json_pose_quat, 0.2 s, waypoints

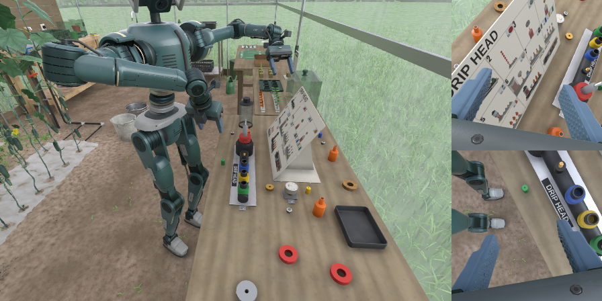R 381 -174 253, -6 43 -90, 99 16 1, 66. L 487 286 350, 50 -53 -69, -73 -69 0, 76. Base. Camera 790 -781 648, -41 72 -56, 87 49 -1
{"right": {"position": [0.381, -0.174, 0.253], "rotation": [0.166, -0.632, -0.743, -0.145], "gripper": 0.066}, "left": {"position": [0.487, 0.286, 0.350], "rotation": [0.158, 0.844, -0.363, 0.361], "gripper": 0.076}, "base": [0.000, 0.000, 0.000]}

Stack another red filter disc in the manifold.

{"right": {"rotation": [0.166, -0.632, -0.743, -0.146]}, "left": {"position": [0.518, 0.342, 0.360], "rotation": [0.116, 0.880, -0.265, 0.377]}}
